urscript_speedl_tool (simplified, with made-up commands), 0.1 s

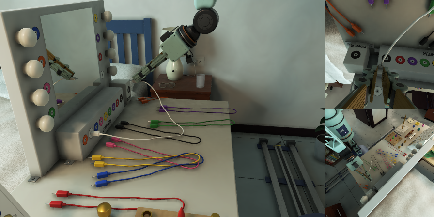R -101 323 1053, -75 64 18, -23 1 -97, 12. Camera 479, -1 41 91, 100 2 0

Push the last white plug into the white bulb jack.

speedl(in_tool([-0.144, 0.007, 0.109, -0.10, 0.05, -0.11]), a=5)
rq_move(255)
